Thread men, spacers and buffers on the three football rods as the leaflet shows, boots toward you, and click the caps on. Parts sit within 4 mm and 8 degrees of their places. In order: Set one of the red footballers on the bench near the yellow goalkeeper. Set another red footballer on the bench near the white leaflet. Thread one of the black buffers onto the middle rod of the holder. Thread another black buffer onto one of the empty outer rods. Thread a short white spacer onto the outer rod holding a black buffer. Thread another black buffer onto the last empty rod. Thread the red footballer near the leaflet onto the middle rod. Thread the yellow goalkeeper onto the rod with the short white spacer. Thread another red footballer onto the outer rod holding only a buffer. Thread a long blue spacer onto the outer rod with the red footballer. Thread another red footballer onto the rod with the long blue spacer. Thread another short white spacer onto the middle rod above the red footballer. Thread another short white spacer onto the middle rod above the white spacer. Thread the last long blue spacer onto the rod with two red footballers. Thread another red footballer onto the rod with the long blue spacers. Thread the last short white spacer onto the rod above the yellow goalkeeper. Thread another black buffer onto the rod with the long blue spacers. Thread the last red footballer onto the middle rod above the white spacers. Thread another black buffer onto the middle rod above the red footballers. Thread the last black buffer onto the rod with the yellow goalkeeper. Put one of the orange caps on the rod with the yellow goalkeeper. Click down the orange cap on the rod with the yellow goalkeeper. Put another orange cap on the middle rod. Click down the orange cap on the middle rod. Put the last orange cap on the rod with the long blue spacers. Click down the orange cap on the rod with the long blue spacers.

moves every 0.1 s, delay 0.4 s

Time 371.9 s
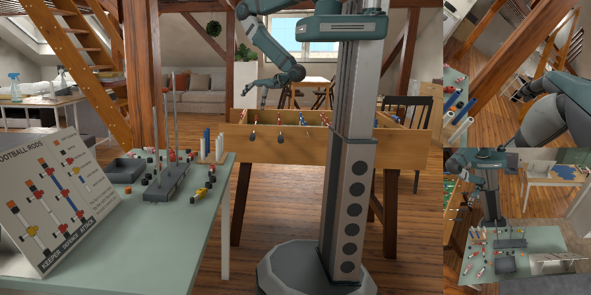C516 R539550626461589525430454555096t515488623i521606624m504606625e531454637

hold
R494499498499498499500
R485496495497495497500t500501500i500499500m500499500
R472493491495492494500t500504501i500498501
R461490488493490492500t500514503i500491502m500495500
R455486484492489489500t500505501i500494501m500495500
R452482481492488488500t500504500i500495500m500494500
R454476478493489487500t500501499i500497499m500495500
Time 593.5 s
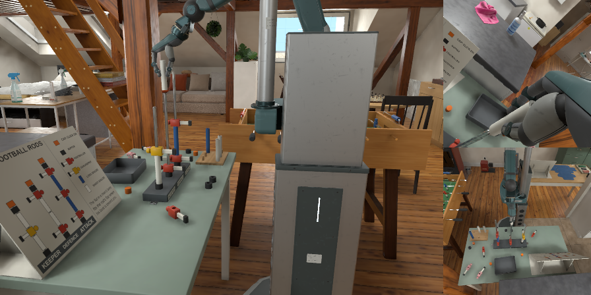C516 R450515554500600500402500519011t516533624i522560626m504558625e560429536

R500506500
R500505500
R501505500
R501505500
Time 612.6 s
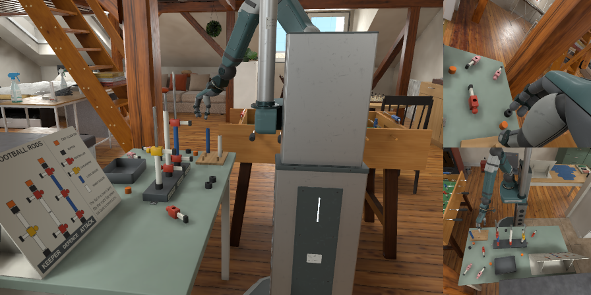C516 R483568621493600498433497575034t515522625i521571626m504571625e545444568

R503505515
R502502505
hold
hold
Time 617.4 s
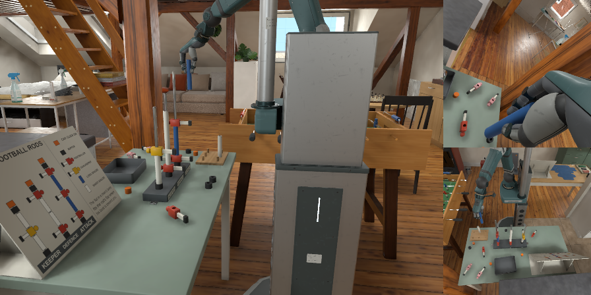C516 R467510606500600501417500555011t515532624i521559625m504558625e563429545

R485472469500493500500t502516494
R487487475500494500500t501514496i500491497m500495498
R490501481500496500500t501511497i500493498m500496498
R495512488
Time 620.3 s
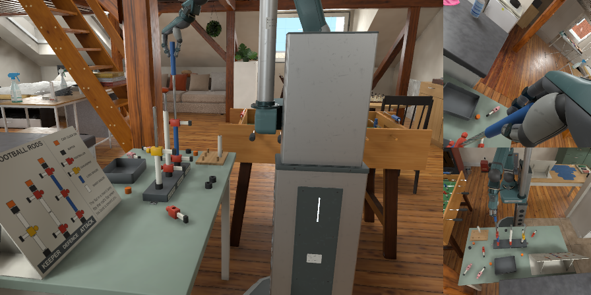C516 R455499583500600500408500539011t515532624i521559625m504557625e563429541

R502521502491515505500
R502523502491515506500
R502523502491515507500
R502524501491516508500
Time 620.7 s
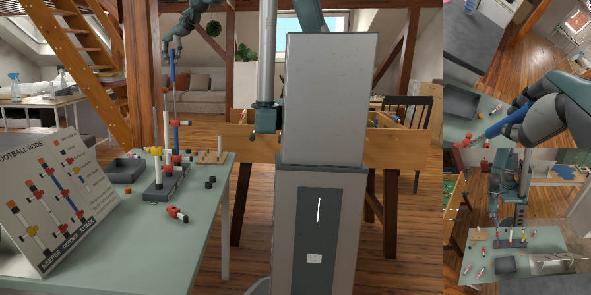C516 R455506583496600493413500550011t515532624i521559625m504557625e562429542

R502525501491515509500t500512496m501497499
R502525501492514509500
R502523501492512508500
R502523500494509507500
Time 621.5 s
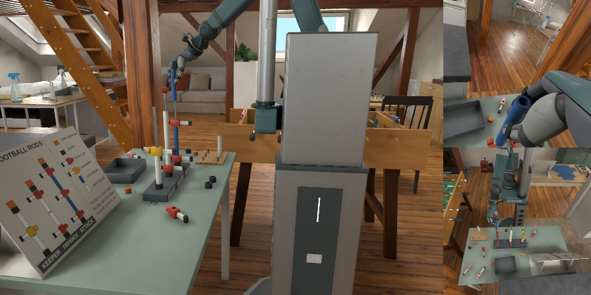C516 R456526584468592476440500580012t515532624i521559625m505558625e559430544

R500522500
R500511500500500500500
R500504500t501509498i499494498m500497499
Rt500503499i500498499m500499499
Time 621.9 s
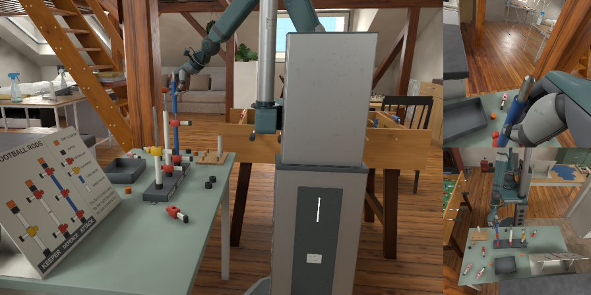C516 R456540584465591476442500582012t515532624i521559625m505558625e552433547

Rt500499500i500501500m500501500
Rt500497500i500503500m500504500
Rt500495500i500505500m500506500
Rt500490500i500512500m500513500
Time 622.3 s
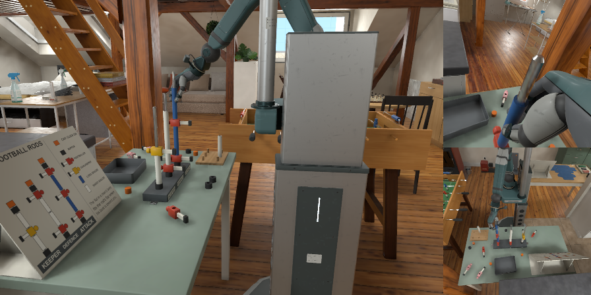C516 R456542584465591476442500582013t515531624i521559625m504558625e550434548

Rt500493500i500510500m500510500
Rt501496500
Ri500502500
hold
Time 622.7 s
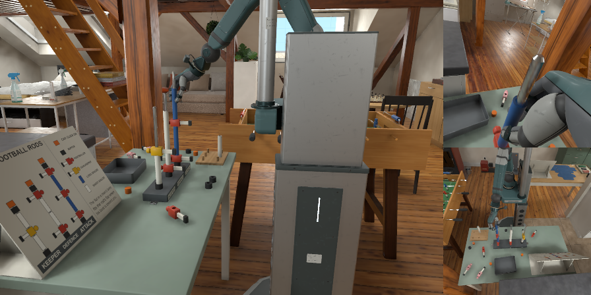C516 R456542584465591476442500582029t514524624i522568625m504568625e550434548

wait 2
R509497506500502500500
R518495513500503499500
R522496520502503498500
R520502524504501497500t500496500i500504500m500504500
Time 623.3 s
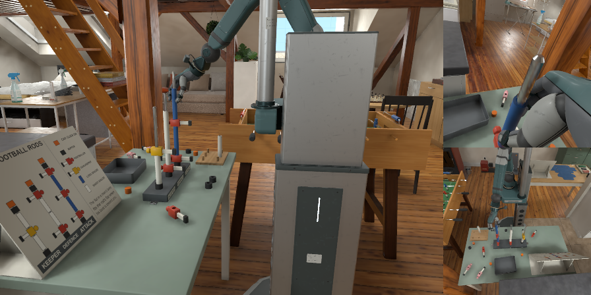C516 R456542584465591476442500582035t515522624i521572625m504572625e550434548

R512515531506499495500
R506526538506498493500t500494500i500506500m500506500
R499535541506497493500t500494500i500506500m500506500
R495539541506496493500t500495500m500505500
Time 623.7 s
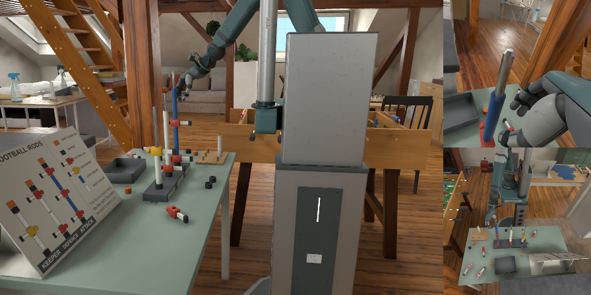C516 R463541591467592479445499584036t515521624i522572625m504572625e554433548

R491542539506495494500t500492500i500507500m500507500
R488543536506495494500t500495500i500504500m500505500
R483544533505493494500t500491500i500509500m500509500
R480545529505492494500t500496500i500504500m500504500
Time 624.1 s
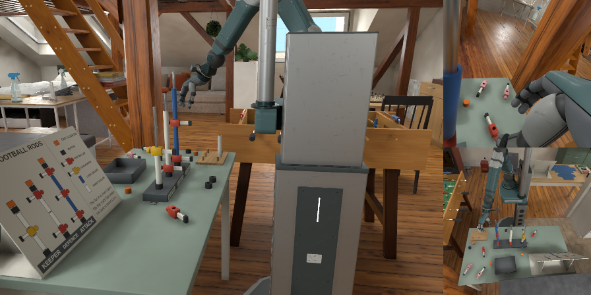C516 R464554607477596486441498581050t515515624i522579625m504579625e545440559

R475546524506490494500t500490500i500510500m500509500
R472546518506489494500t500495500i499504500m500504500
R470543511505488494500t500490500i499510500m500510500
R470539506505489495500t500495500i500504500m500505500
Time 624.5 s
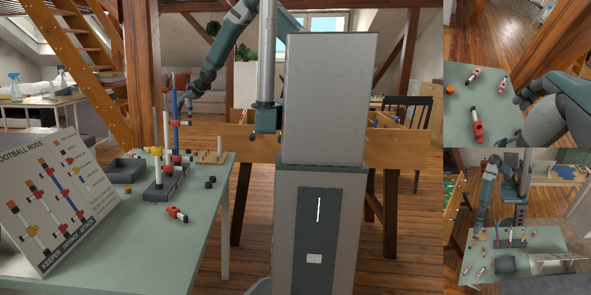C516 R458573621488599491434499575066t515507624i522587625m504588625e532455571

R475531503505490497500t500493500i500507500m500508500
R482522500504493499500m500504500
R490511499502496500500
R496504499
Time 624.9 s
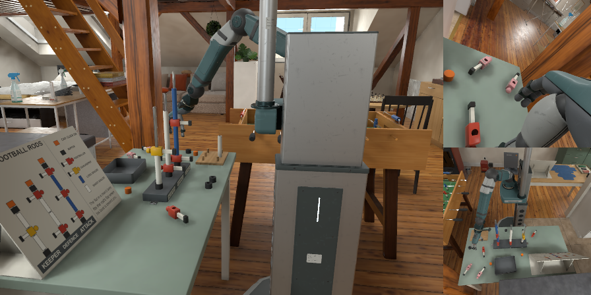C516 R447591627498600497422501563084t515497624i521597626m504596625e521474578

hold
hold
hold
hold
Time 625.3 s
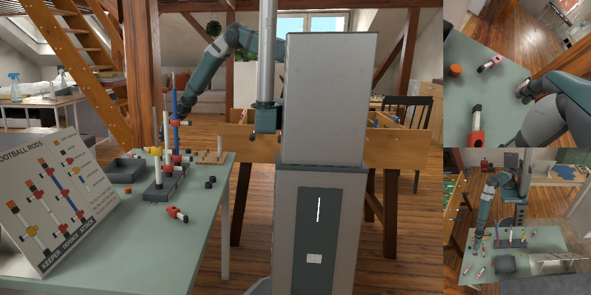C516 R442598627500600500418500557092t515494624i521600626m504600625e518482578

R490501497502499503500
R480504493504497507500
R472508490506496509500
R468511488507496511500
R468517489506496511500
R472523490505497510500
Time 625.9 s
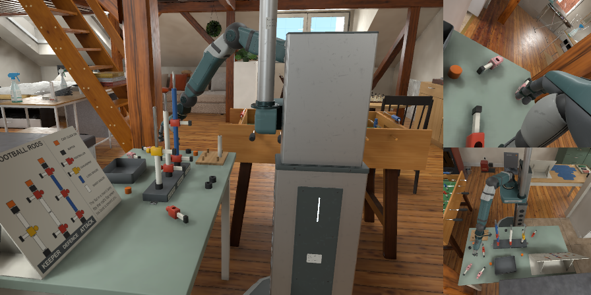C516 R439598627497600502418496557092t515493624i521600626m504600625e516484577

R481527495504498507500
R490526503
R497516513501501502500
R501506522500503501500
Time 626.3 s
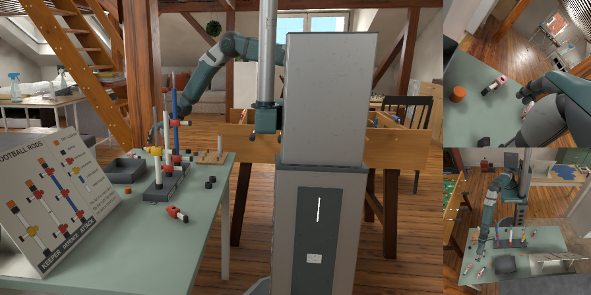C516 R426603623483598510416480551092t515494624i521600626m504600625e511495575

R505501527500504501500
R510500528500504500500
R516500526500504500500
R520499523500505500500
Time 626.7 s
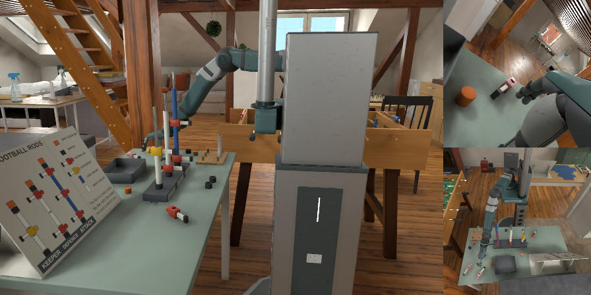C516 R421612626478597513417474550092t515494624i521600626m504600625e511505577

R524499517500504500500
R528500512500504500500
R530500505500503500500
R530500498500502500500
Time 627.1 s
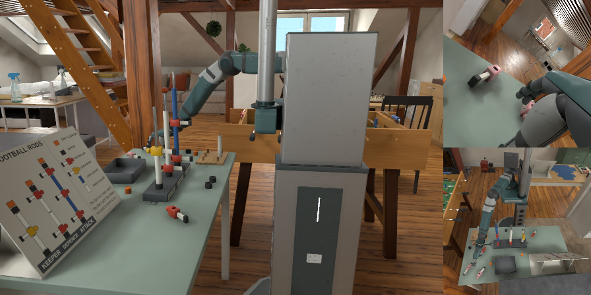C516 R426612637479597515421474555092t515494624i521600626m504600625e514506581

R527500490500501500500
R524500485
R518500482
R511498482500499500500
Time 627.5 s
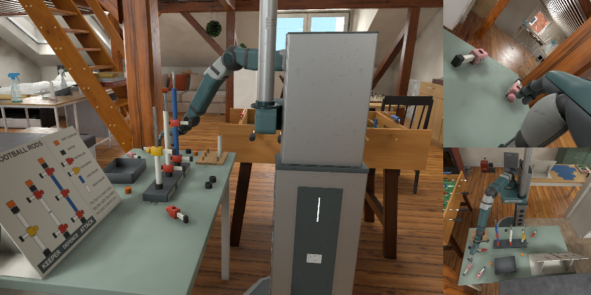C516 R438612640480597516424474559092t515494624i521600626m504600625e517499584

R505490491
R501481502
R500476505498502501500
R501478502496504503500
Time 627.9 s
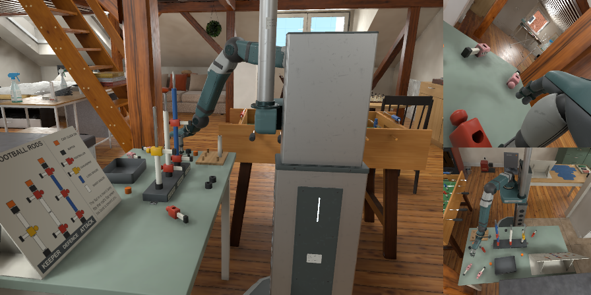C516 R447612633479596516424474559092t515494624i521600626m504600625e517492583

R501482501495506505500
R502484501494507507500t500505500i500496500m500496500
R503487499492509508500
R504488498491510509500t500505500i500496500m500495500
